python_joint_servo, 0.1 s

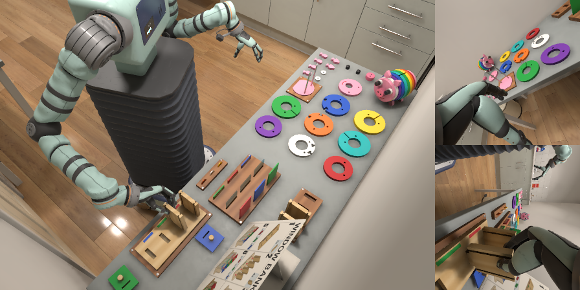R joints -35 31 28 107 113 -62 -108, 256 -473 101, 66 -24 -71, 39 92 6, 8, tips 12 30 104, 18 49 106, 3 51 104. L joints -8 6 -8 135 33 -106 41, 340 217 139, 0 0 -100, -100 0 0, 81, tips 13 10 103, 18 -89 104, 3 -90 105. Torso joints 341. Base. Camera 535 -814 1023, -18 54 -82, 96 28 -3
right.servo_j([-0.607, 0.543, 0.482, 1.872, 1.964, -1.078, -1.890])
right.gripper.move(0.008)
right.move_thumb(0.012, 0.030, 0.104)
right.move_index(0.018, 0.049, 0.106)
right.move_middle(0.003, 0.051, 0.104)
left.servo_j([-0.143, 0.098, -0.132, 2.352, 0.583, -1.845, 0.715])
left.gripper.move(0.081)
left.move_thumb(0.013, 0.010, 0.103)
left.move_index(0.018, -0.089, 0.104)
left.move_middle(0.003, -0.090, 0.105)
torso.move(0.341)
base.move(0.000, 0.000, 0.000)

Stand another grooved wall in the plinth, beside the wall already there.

right.servo_j([-0.595, 0.540, 0.475, 1.854, 1.960, -1.078, -1.899])
right.gripper.move(0.000)
right.move_thumb(0.013, 0.040, 0.101)
right.move_index(0.017, 0.042, 0.103)
right.move_middle(0.003, 0.048, 0.103)
left.servo_j([-0.141, 0.097, -0.132, 2.351, 0.582, -1.847, 0.715])
